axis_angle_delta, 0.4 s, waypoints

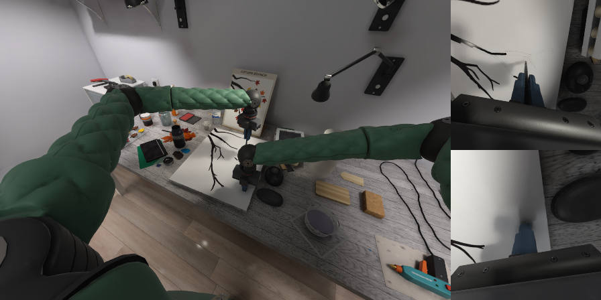R 576 102 789, 0 0 -100, -6 -100 0, 0. L 816 165 900, -1 1 -100, -33 -94 0, 7. Base. Head 21 41. Camera 143 32 1403, 70 27 -66, 35 -93 0

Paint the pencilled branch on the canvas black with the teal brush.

right position: 0.0 0.0 -0.3; rotation: -0.90 -0.39 0.18 0.1; gripper: 0.0
left position: 1.4 -0.6 -0.7; rotation: 0.00 -0.04 1.00 3.5; gripper: 0.0
base: 0.0 0.0 0.0
